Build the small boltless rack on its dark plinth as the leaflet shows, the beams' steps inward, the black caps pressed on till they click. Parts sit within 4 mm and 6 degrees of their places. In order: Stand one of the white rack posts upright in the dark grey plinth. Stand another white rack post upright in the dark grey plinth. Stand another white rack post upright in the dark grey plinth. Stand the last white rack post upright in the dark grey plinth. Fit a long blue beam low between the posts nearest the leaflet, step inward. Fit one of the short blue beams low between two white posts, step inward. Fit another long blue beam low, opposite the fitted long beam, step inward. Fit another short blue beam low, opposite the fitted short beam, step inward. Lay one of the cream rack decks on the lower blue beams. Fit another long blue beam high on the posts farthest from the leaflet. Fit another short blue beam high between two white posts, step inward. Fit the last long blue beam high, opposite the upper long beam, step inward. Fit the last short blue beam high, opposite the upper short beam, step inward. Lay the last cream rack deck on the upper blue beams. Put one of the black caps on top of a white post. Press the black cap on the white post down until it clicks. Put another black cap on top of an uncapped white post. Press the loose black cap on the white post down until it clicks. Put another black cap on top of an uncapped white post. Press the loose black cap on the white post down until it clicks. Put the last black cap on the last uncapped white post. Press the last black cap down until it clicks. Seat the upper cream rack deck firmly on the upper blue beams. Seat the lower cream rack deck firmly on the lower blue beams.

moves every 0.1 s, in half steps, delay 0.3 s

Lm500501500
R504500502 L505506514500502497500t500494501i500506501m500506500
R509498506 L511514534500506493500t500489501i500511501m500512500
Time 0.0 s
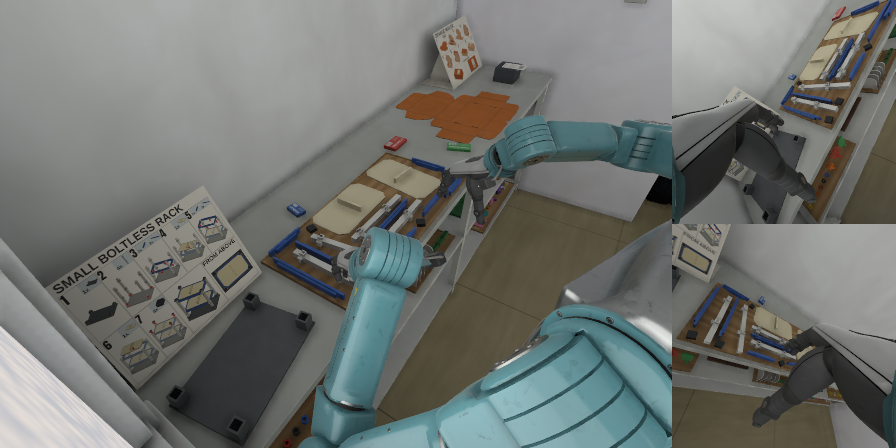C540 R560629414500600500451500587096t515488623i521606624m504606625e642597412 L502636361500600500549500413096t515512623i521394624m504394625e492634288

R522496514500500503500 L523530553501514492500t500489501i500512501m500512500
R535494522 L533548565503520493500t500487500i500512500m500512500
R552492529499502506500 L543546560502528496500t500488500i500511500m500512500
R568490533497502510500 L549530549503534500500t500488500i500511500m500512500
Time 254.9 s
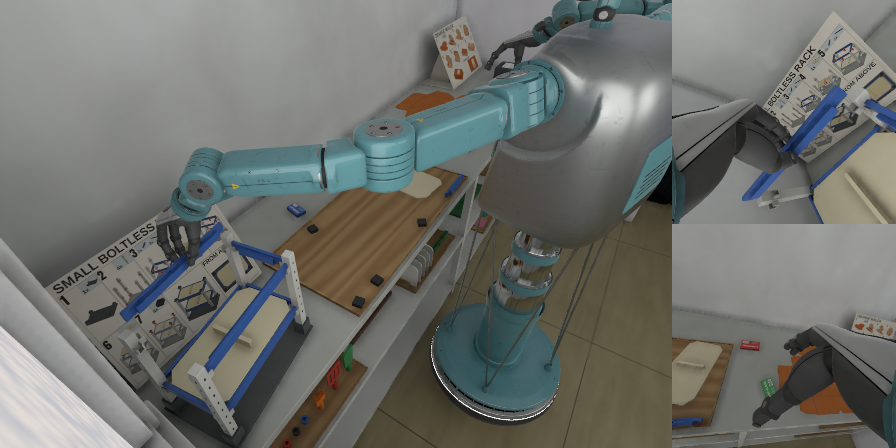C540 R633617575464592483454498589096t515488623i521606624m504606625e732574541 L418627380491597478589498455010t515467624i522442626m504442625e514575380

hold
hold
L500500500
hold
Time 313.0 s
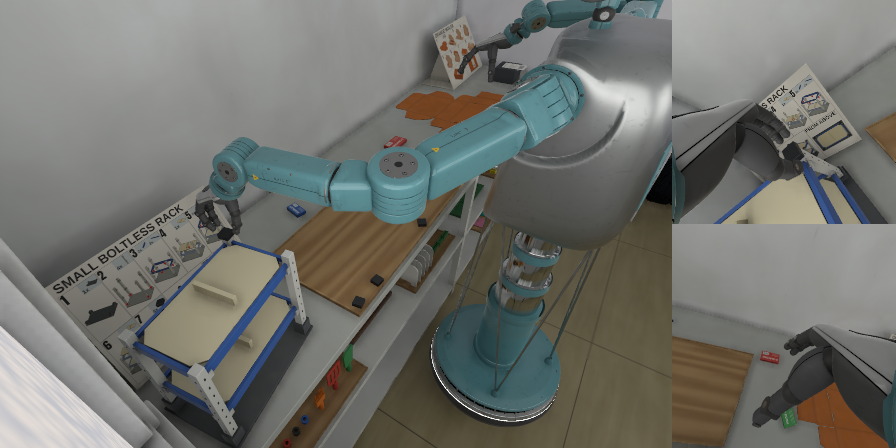C540 R611617572467592477439498579096t515488623i521606624m504606625e714574556 L432630408498600501590503456041t516481624i521425625m504425626e520583370

L522502487509500513500
L516502491506500508500
L508502497
L503502500501500502500
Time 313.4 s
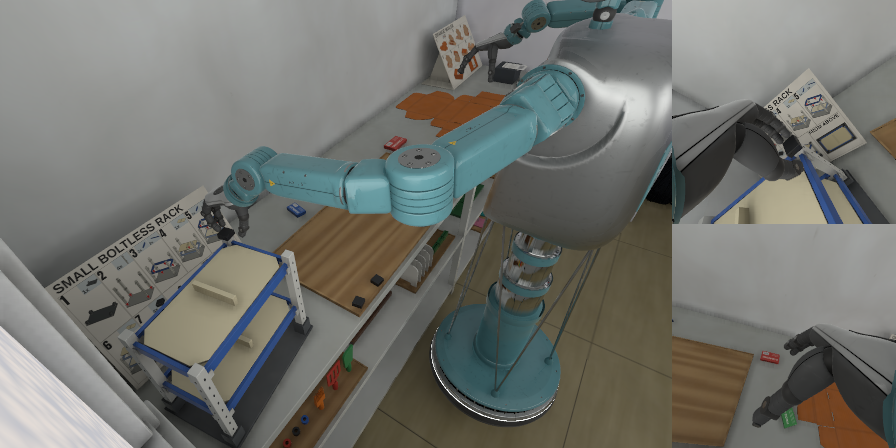C540 R611617572467592477439498579096t515488623i521606624m504606625e714574556 L436631406488599506589513456041t516481624i521425625m504425626e526575360

hold
hold
hold
hold
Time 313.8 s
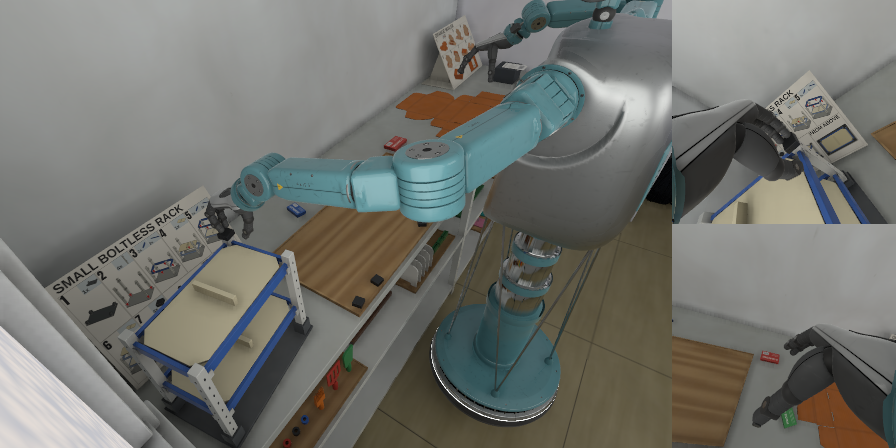C540 R611617572467592477439498579096t515488623i521606624m504606625e714574556 L437631405486599507589516456041t516481624i521425625m504425626e528573359

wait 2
L502508499
L503514500
L503518500
L503520500
L504524502m499499500
L504530502m499498501
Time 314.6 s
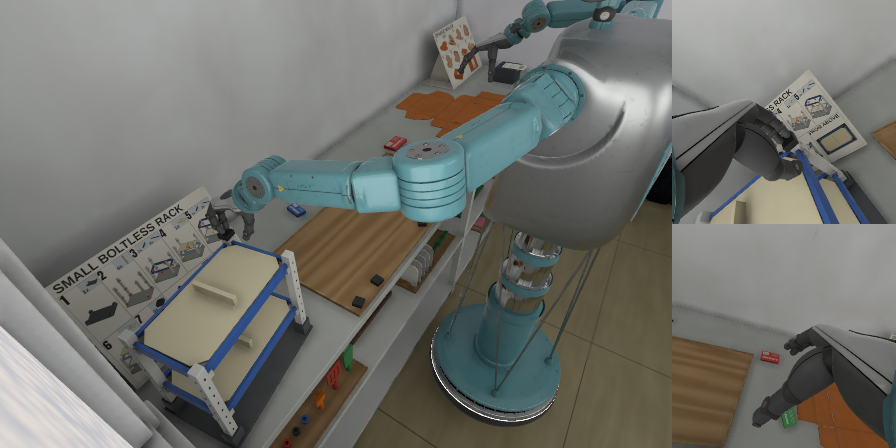C540 R611617572467592477439498579096t515488623i521606624m504606625e714574556 L437632405485599507589516456041t516481624i521425625m504425625e528573359

L506536501i500501500
L506542501i501502501m499498503
L506542501497502492500m500499503
L506538501i502504501m500499504
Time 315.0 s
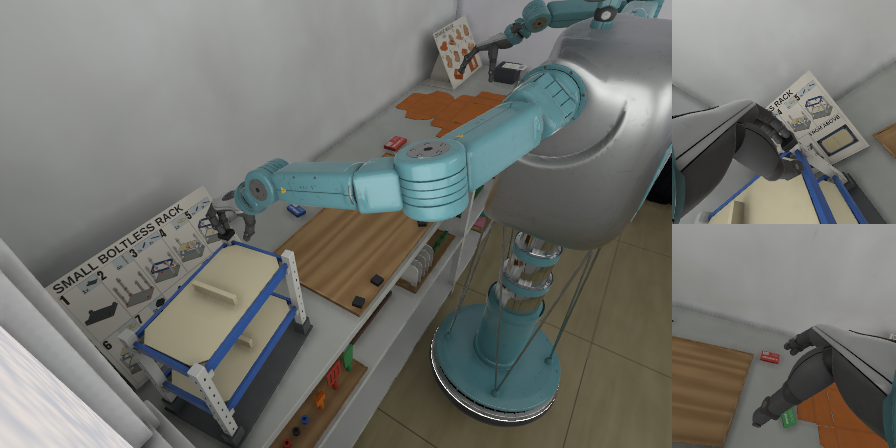C540 R611617572467592477439498579096t515488623i521606624m504606625e714574556 L437633406483598508588519457041t516481624i521424625m504425624e528573359

L504530499m501500504
L502522499i502505500
L500514497i501504499
L500506497i500500499m500499502
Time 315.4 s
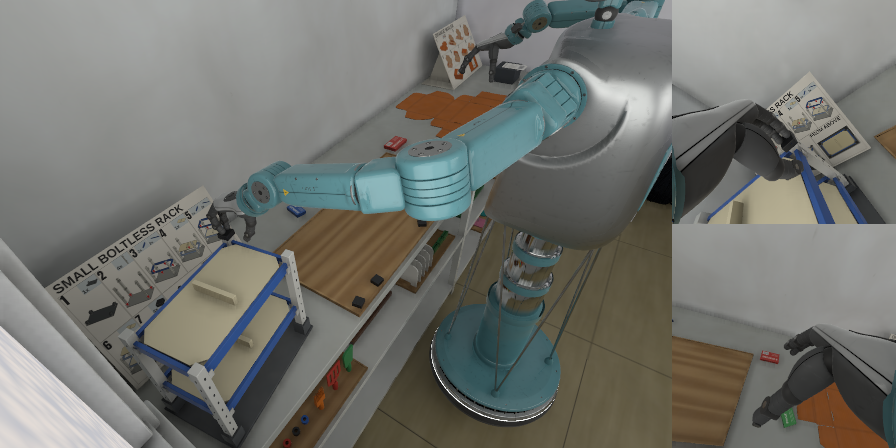C540 R611617572467592477439498579096t515488623i521606624m504606625e714574556 L437633406482598509588520457041t516481624i521424626m504425625e528573358

L502500499i499497499m500499500
L500496500m499499498
L498494501m499498496
L498494501i499499500m499500497
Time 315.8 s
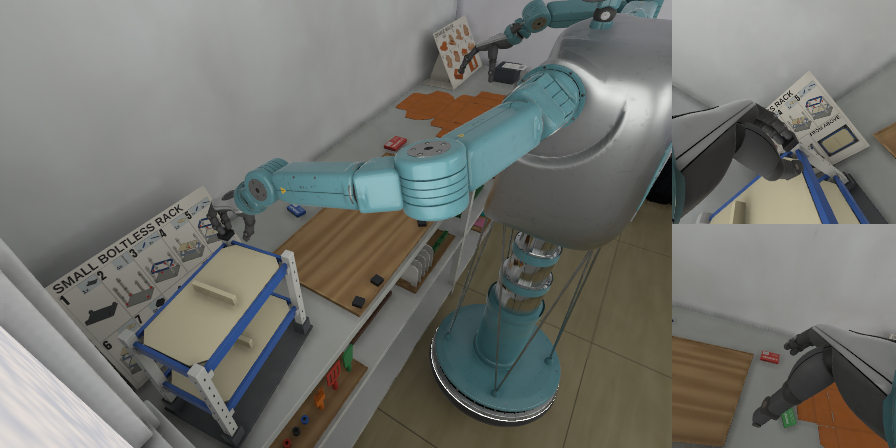C540 R611617572467592477439498579096t515488623i521606624m504606625e714574556 L437632405484598507588517456039t516480624i523428625m504425628e528573358

L500496500m500500499
hold
Lm501501501
hold
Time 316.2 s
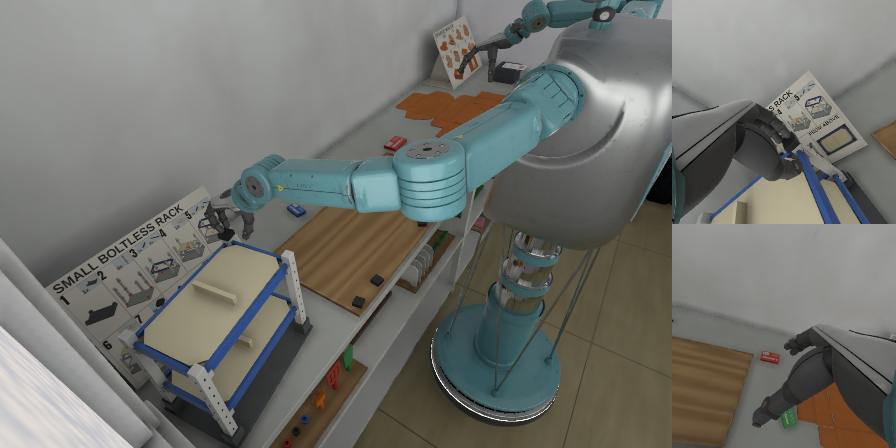C540 R611617572467592477439498579096t515488623i521606624m504606625e714574556 L437631405486599507588516456041t516480624i521426625m503424624e528573359

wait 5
L509486506498504501500
L522476514497510500500
L546492531498520497500
L567522546498528497500e514488485
